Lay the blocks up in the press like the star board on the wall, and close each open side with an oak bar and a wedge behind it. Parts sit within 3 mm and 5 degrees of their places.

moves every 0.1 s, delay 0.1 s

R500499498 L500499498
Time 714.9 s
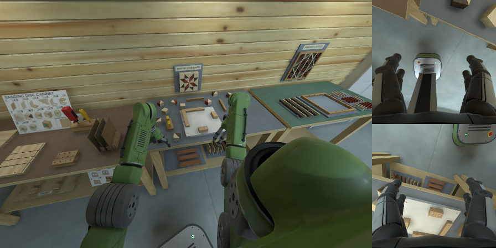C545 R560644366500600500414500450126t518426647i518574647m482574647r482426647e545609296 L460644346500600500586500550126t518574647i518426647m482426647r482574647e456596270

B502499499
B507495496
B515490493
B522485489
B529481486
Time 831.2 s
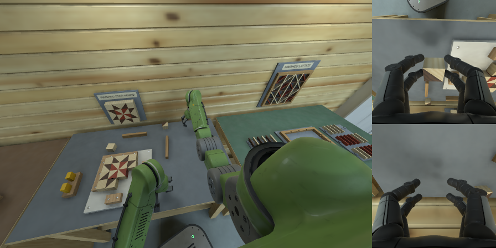C545 R509660413495598520403499478053t518465647i518535646m482535646r482465647e526616327 L472653300496598521401500483039t518528647i518472646m482472647r482528647e455627221

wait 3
B501501500
B502502500
R499499499 B503504500
Lm500513497 B504505500
B505506500
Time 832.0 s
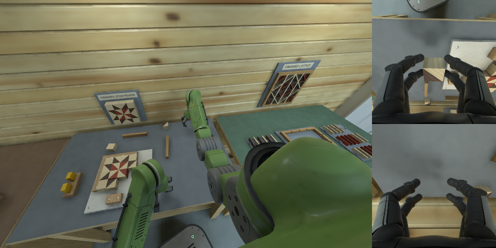C545 R508660413495598520403499478053t518465647i518535646m482535646r482465647e526616327 L472653300496598521401500483039t518528647i518472646m482472647r482528647e454627221

B505507500
Lr500487497 B505508500
B506508500
B506508500
B506508500
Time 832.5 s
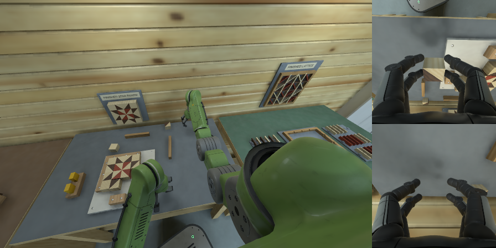C545 R509660413495598520403499478053t518465647i518535646m482535646r482465647e526616327 L472653300496598521401500483039t518528647i518472646m482472647r482528647e455627221

B506508500
Lm500514497 B506508500
B506507500
B505506500
B504505500
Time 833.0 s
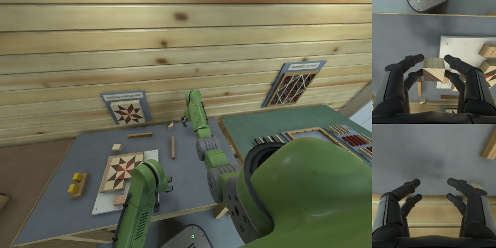C545 R509660413495598520403499478053t518465647i518535646m482535646r482465647e526616327 L472653300496598521401500483039t518528647i518472646m482472647r482528647e455627221

B503504500
Lr500486497 B502503500
hold
B501501500
B501501500
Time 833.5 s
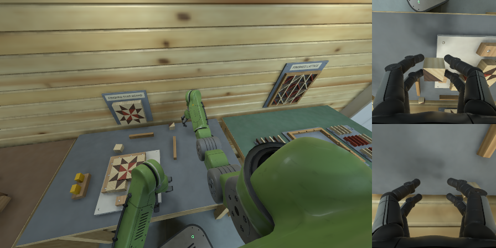C545 R509660413495598520403500478053t518465647i518535646m482535646r482465647e526616327 L472653300496598521401500483039t518528647i518472646m482472647r482528647e455627221

Lr500486496 B502503500
B503504500
B504505500
Lm500515496r500486496 B505506500
B505507499
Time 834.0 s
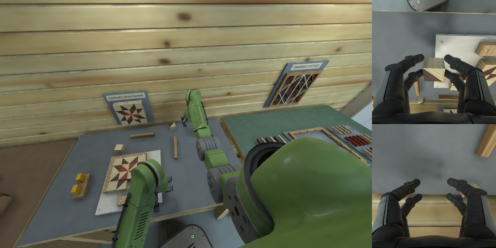C545 R508660413495598520403499478053t518465647i518535646m482535646r482465647e526616327 L472653300496598521401500483039t518528647i518472646m482472647r482528647e455627221

B506508499
B506508500
B507508500
B506508500
Lr500485496 B506508500
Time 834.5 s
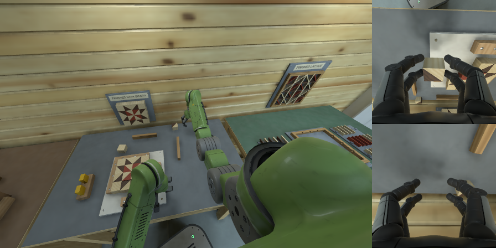C545 R509660413495598520403499478053t518465647i518535646m482535646r482465647e526616327 L472653300496598521401500483039t518528647i518472646m482472647r482528647e455627221

B506508500
B505507500
B504506500
Lm500516496 B504505500
B504504500
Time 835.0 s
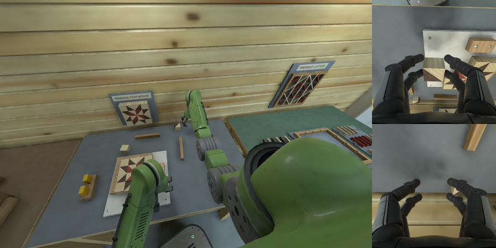C545 R509660413495598520403500478053t518465647i518535646m482535646r482465647e526616327 L472653300496598521401500483039t518528647i518472646m482472647r482528647e455627221

B502503500
hold
Lm500516495
B501501500
B502503500
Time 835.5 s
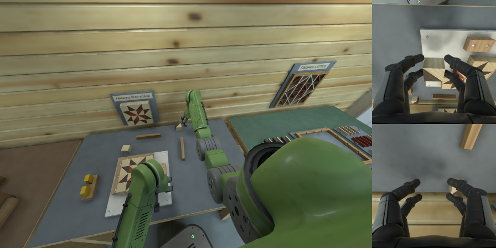C545 R509660413495598520403500478053t518465647i518535646m482535646r482465647e526616327 L472653300496598521401500483039t518528647i518472646m482472647r482528647e455627221

B504504500
B505505500
B505506500
B505507500
B506508500
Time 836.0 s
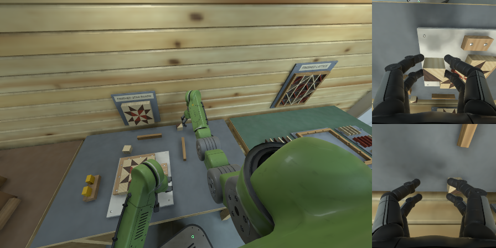C545 R509660413495598520403499478053t518465647i518535646m482535646r482465647e526616327 L472653300496598521401500483039t518528647i518472646m482472646r482528647e455627221

B506509500
B506509500
Lr500484495 B506508500
B506507500
Lm500516495 B506507500
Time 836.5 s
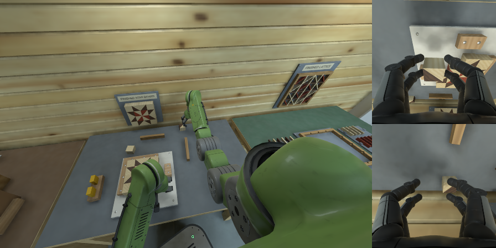C545 R509660414495598520403500478053t518465647i518535646m482535646r482465647e526616327 L472653300496598521401500483039t518528647i518472646m482472646r482528647e455627221

B505507500
B505506500
Lm500517496 B504505500
B503504500
hold
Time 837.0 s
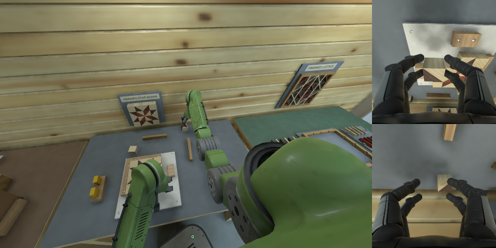C545 R509660413495598520403500478053t518465647i518535646m482535646r482465647e526616327 L472653300496598521401500483039t518528647i518472646m482472646r482528646e455627221

hold
B501501500
B502503500
Lm500517495 B504505499
Lr500483496 B505506500
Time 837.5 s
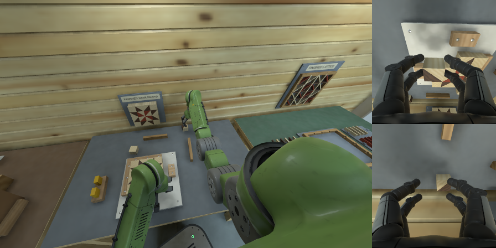C545 R508660413495598520403499478053t518465647i518535646m482535646r482465647e525616327 L471653300496598521401500483039t518528647i518472646m482472647r482528646e454627221

B506507500
B506508500
B506508500
B505507500
B504505500
